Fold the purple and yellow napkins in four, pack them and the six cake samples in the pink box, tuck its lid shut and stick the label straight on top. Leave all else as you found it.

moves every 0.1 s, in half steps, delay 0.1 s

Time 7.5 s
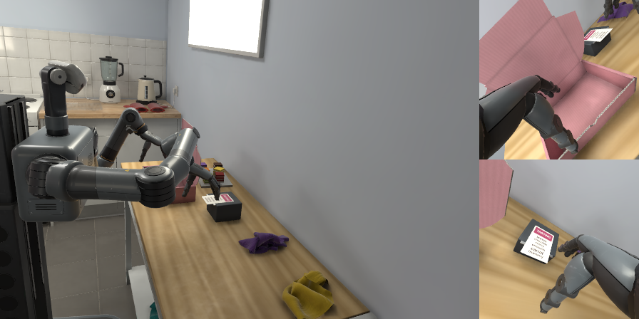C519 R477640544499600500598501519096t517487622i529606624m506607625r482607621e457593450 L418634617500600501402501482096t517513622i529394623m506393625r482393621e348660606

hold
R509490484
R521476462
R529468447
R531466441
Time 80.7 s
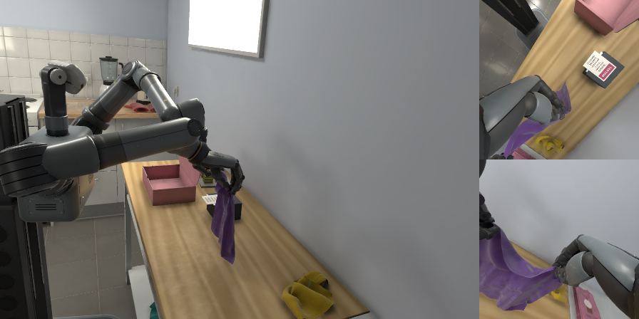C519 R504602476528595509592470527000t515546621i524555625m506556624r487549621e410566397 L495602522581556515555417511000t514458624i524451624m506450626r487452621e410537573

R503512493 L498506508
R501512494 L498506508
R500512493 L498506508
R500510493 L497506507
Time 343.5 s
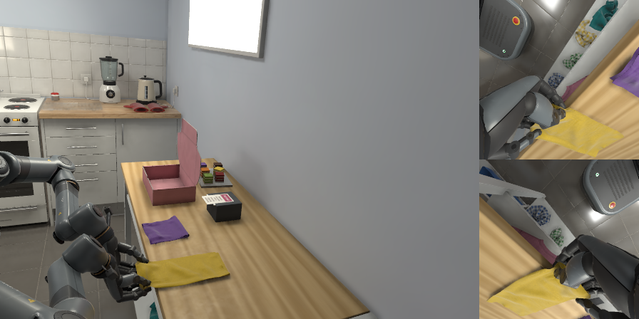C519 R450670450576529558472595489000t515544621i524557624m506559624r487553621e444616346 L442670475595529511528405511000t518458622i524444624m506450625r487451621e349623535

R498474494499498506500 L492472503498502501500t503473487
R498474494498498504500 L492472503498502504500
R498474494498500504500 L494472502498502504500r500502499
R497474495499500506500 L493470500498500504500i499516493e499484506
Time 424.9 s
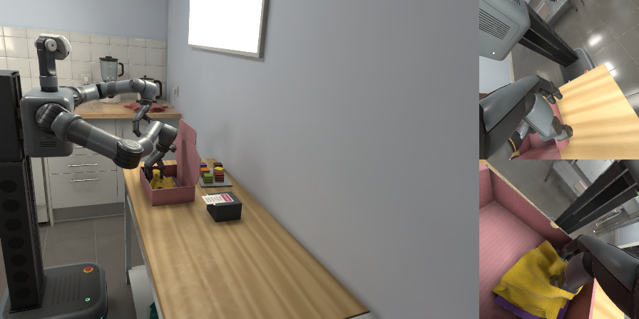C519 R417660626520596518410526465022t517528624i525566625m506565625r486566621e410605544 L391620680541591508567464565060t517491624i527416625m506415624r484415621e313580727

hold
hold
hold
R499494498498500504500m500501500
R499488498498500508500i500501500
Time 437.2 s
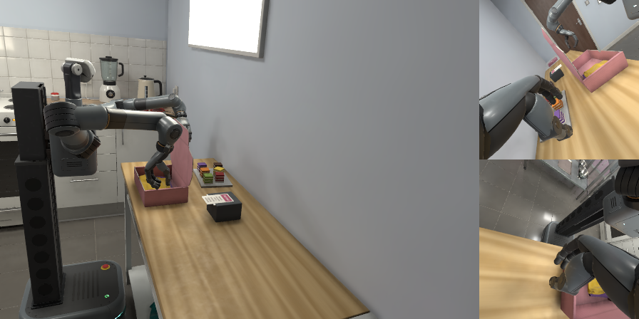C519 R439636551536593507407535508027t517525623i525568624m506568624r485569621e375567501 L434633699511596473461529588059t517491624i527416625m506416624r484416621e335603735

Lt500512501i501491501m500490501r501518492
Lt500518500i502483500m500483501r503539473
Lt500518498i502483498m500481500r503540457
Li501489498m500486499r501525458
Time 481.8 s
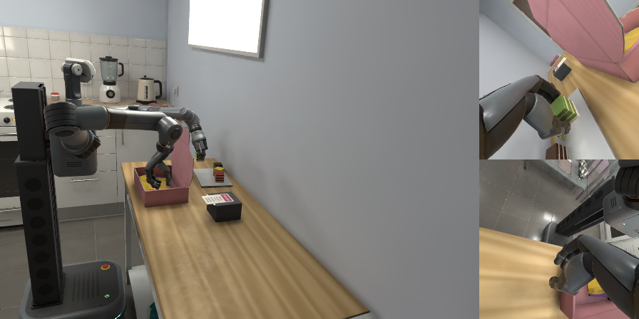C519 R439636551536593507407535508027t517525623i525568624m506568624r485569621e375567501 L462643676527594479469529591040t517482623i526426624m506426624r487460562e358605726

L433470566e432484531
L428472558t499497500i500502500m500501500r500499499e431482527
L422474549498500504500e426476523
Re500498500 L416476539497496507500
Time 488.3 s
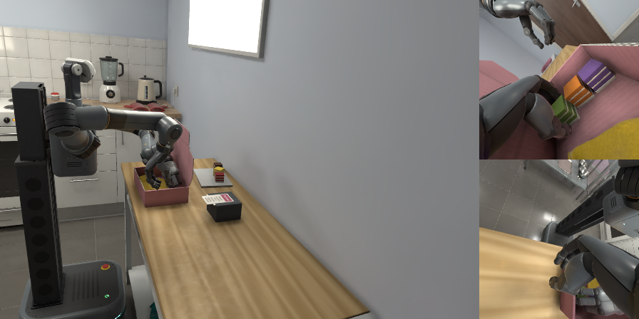C519 R439636551536593507407535508027t517525623i525568624m506568624r485569621e375567501 L443665599530594482460530587052t517487623i527419625m506419625r487460566e377621706

L499492506479500490500
L497494507479498490500
L496492508479498490500
L498494504480500492500
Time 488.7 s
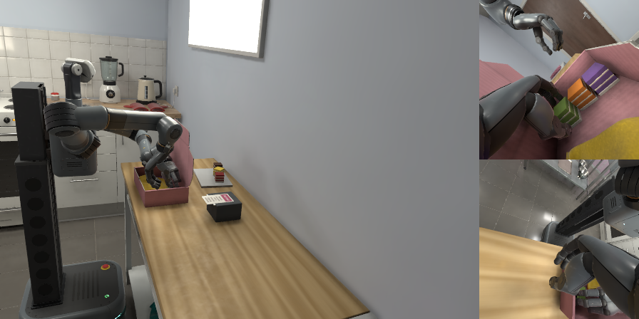C519 R439636551536593507407535508027t517525623i525568624m506568624r485569621e375567501 L443663599536587468463545581052t517487623i527419625m506419625r487460566e370631709

L502498499483500492500t500499500
L505500489489500495500t500495500i500502500m500502500r500500499
L506500484r500500497
L506506487i500502500
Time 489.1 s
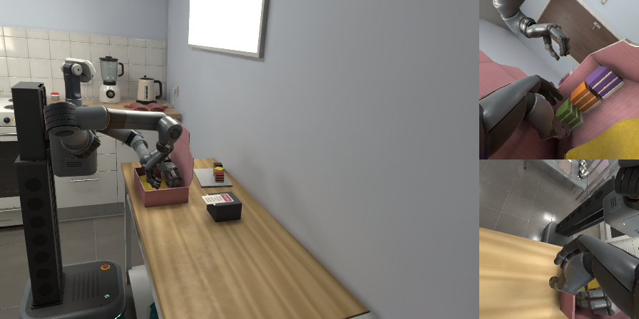C519 R439636551536593507407535508027t517525623i525568624m506568624r485569621e375567501 L443662598541581458466557575051t517487623i527420625m506419625r487460566e365639709

L505508489t500501500r500500502
Lr500500503
hold
hold
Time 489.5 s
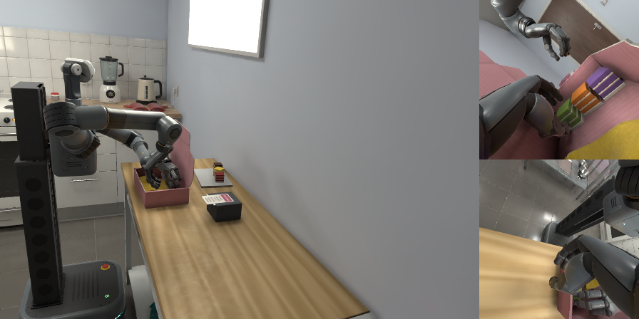C519 R439636551536593507407535508027t517525623i525568624m506568624r485569621e375567501 L444662596542580457466557574047t517484623i526421625m506421625r487460566e366640707

L500500500504500502500t500501500i500499500m500499500
L498494501508500504500t500502500
L498480504512500507500
L494470506514500507500t500502500i500498500m500498500
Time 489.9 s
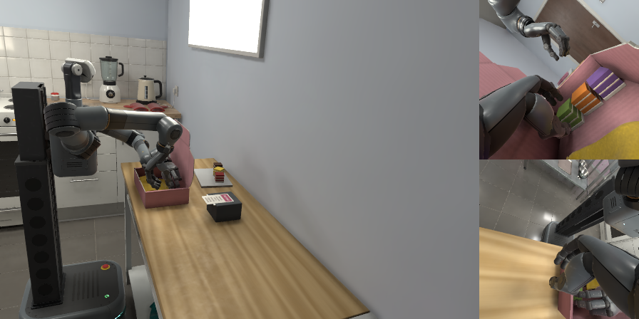C519 R439636551536593507407535508027t517525623i525568624m506568624r485569621e375567501 L444661597540583460465554576049t517486623i526421625m506420625r487460567e367638708

L488460511516502509500
L484452516518502512500t500502500i500497500m500498500
L477446523519502514500i500498500
L466444528520504516500t500502500i500498500m500498500
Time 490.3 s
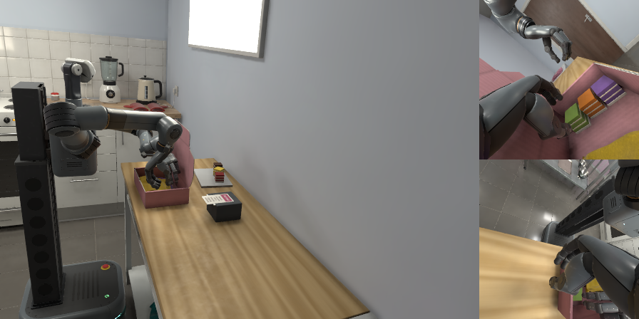C519 R439636551536593507407535508027t517525623i525568624m506568624r485569621e375567501 L441651600533590470461541582053t517488623i527418625m506419625r487460567e373623711

L456446534513504516500t500502500
Re499500498 L449448539506504516500t500502500i500498500m500498500e472412533
L451456538503504515500
L458464530502504513500
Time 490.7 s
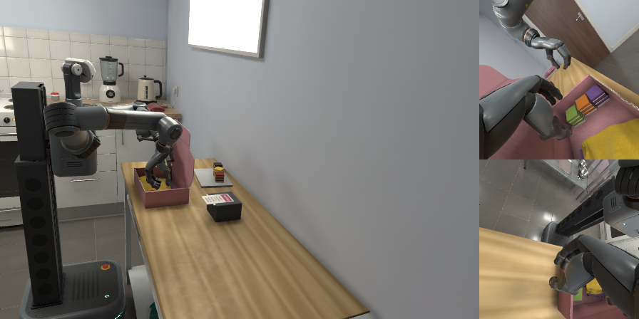C519 R439636551536593507407535508027t517525623i525568624m506568624r485569621e375567500 L431639608522595477459531586057t516490624i527417625m506417624r487460567e370601718

L475480517
hold
hold
hold
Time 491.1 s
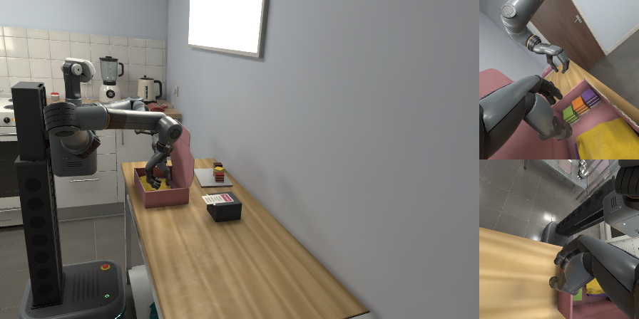C519 R439636551536593507407535508027t517525623i525568624m506568624r485569621e375567500 L426636611518596477459529587058t516490624i527416625m506416624r487460567e365594721

hold
hold
L489492519499502503500
L475482538
L466476549498502504500
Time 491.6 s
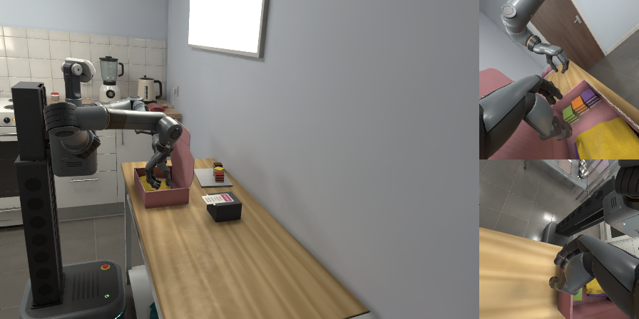C519 R439636551536593507407535508027t517525623i525568624m506568624r485569621e375567500 L426635613517596477459528587058t516490624i527416625m506416624r487460567e364594722

L461474557499502506500
L459470568499502506500
L459472575497502507500
L462474583e405486527
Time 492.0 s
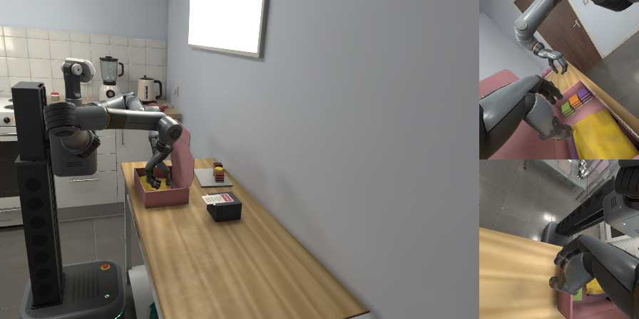C519 R439636551536593507407535508027t517525623i525568624m506568624r485569621e375567500 L417629625514596475460529587058t516490624i527416625m506416624r487460567e349590730

L466478590e404484518
L470482592
L474488594
L477492595
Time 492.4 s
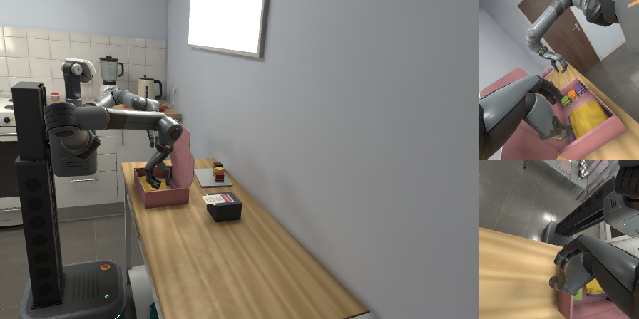C519 R439636551536593507407535508027t517525623i525568624m506568624r485569621e375567500 L409624644512596473460529587058t516490624i527416625m506416624r487460567e328587734

L475496596
L475502596
L478506597
L494512595
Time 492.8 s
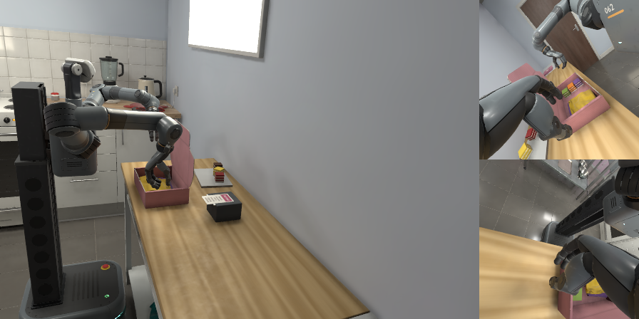C519 R439636551536593507407535508027t517525623i525568624m506568624r485569621e375567500 L404623664512595473460530587058t516490624i527416625m506416624r487460567e310584733

L512518593
L535522585e523514509
L555524576
L572524561503496501500
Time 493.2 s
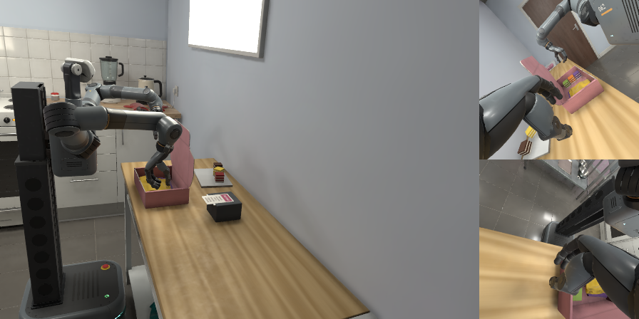C519 R439636551536593507407535508027t517525623i525568624m506568624r485569621e375567500 L405626684512595472460530587058t516490624i527416625m506416624r487460567e308584733

L580524545503492501500
L587518529506486501500
L592516516506482501500
L597514501506480498500e575518498
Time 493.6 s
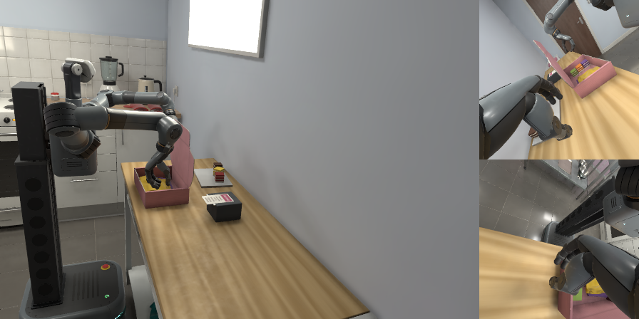C519 R439636551536593507407535508027t517525623i525568624m506568624r485569621e375567500 L422631694512596475455528585058t516490624i527416625m506416624r487460567e322592736

L597514491506480498500e572512493
L596514482506476498500e570512490
L593516477504474499500e569506485
L592520472504474499500
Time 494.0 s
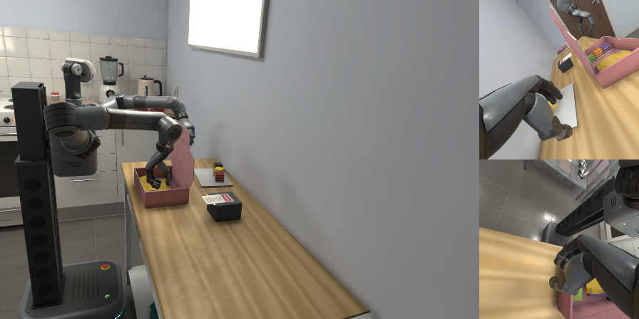C519 R439636551536593507407535508027t517525623i525568624m506568624r485569621e375567500 L443635694514597481443524579058t516490624i527416625m506416624r487460567e338596734

L592522468504472499500
L588524463506470498500
L585526458506470498500
L577526453504472499500
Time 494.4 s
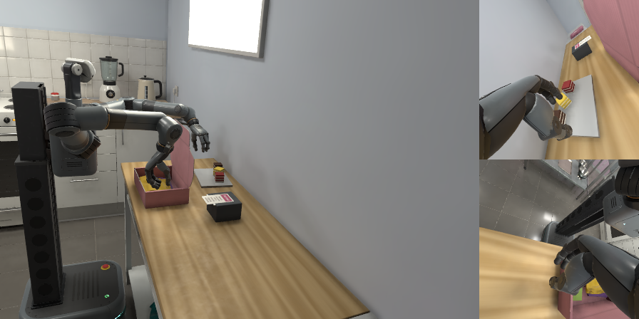C519 R439636551536593507407535508027t517525623i525568624m506568624r485569621e375567500 L463640688516598488428520566058t516490624i527416625m506416624r487460567e353597729

L570526453503476498500
L562524456501480497500
L554520459501484497500e548500463
L544518466501486497500
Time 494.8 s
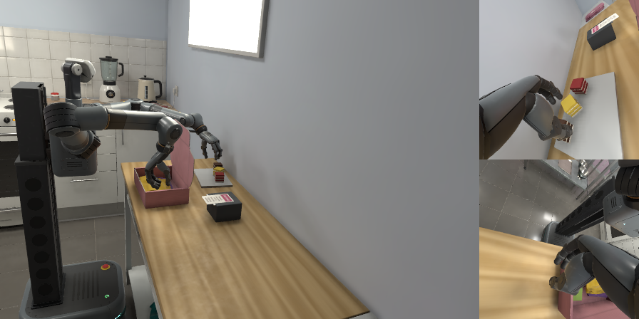C519 R439636551536593507407535508027t517525623i525568624m506568624r485569621e375567500 L479646679517598494417518553058t516490624i527416625m506416624r487460567e366598721

L538514470499488498500
L529512476499492498500
L522508483501494497500
L511504491
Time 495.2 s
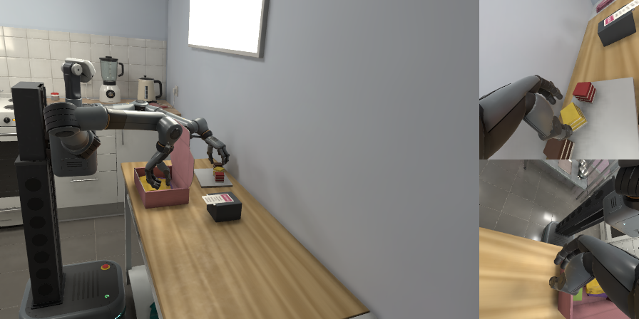C519 R439636551536593507407535508027t517525623i525568624m506568624r485569621e375567500 L487650673518598496413518546058t516490624i527416625m506416624r487460567e374599714

hold
hold
hold
L501510502i500501500
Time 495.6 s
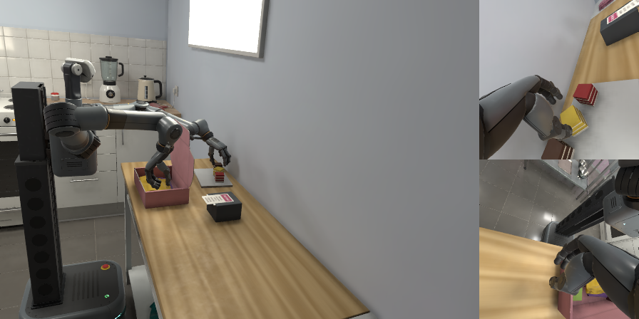C519 R439636551536593507407535508027t517525623i525568624m506568624r485569621e375567500 L489650672519598496412519544058t516490624i527416625m506416624r487460567e375599713

L504524502t500499500m500501500
L504532502
L504534502
L501532502
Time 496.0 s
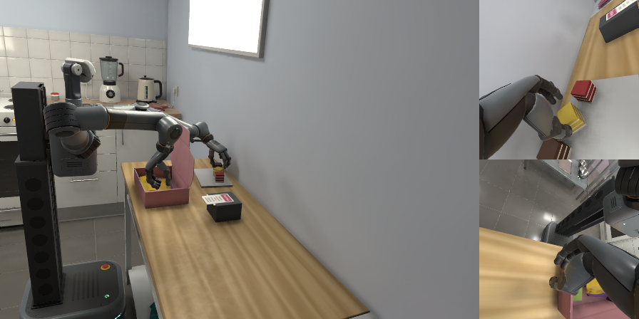C519 R439636551536593507407535508027t517525623i525568624m506568624r485569621e375567500 L489655672519598496412519544057t517490623i527417625m506417624r487460567e376601712

L500526500
L500518500
L500512500
L500506500
